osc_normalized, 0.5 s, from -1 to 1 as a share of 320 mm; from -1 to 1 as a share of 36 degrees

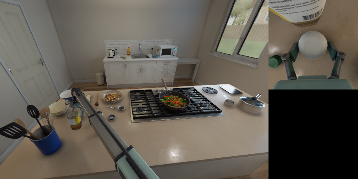R 801 612 30, -44 0 -90, 0 100 0, 76. Camera 45 161 730, 86 -8 -51, -9 -100 0

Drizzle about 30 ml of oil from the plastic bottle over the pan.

[-0.001, -0.004, 0.096, 0.000, 0.005, -0.152, -0.59]
